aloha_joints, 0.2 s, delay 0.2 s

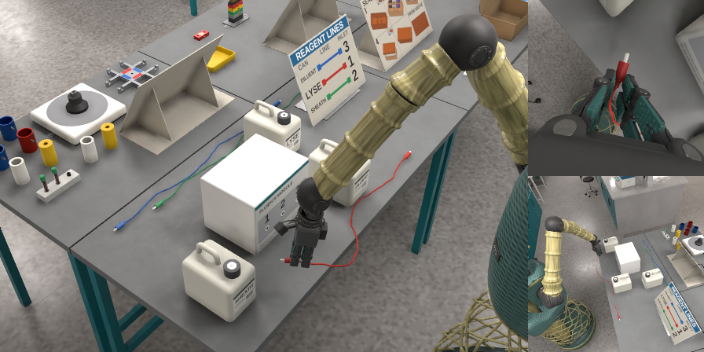R joints 148 -13 16 110 1 -29 17, 687 3 130, 12 1 -99, 5 -100 -1, 14. Torso joints 574. Base. Camera 680 1079 1396, 7 -74 -67, -100 -9 0
[2.580, -0.231, 0.277, 1.926, 0.024, -0.502, 0.293, 0.12, 0.574, 0.000, 0.000, 0.000]

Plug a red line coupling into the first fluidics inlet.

[2.577, -0.229, 0.179, 1.984, 0.042, -0.476, 0.684, 0.00, 0.574, 0.000, 0.000, 0.000]
